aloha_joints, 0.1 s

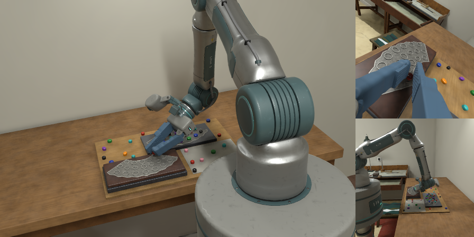R joints -15 58 107 62 66 8, 383 303 64, -51 70 -49, 77 63 11, 11. Torso joints 291. Base. Camera -724 154 755, 88 5 -47, 1 -100 -8
[-0.264, 1.015, 1.872, 1.087, 1.158, 0.135, 0.12, 0.291, 0.000, 0.000, 0.000]

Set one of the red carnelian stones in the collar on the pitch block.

[-0.264, 1.029, 1.864, 1.089, 1.156, 0.129, 0.08, 0.291, 0.000, 0.000, 0.000]
